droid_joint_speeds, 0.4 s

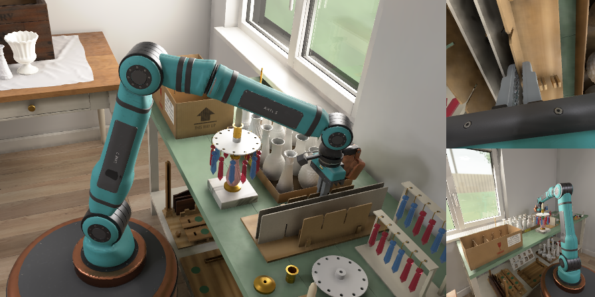R joints 40 10 97 0 72 -30, 593 -443 108, 0 0 -100, 18 98 0, 7. Base. Camera -269 -1169 962, 47 69 -55, 85 -53 6

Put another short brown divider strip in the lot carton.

[0.00, 0.00, 0.00, 0.00, 0.01, 0.00, 1.00, 0.000, 0.000, 0.000]
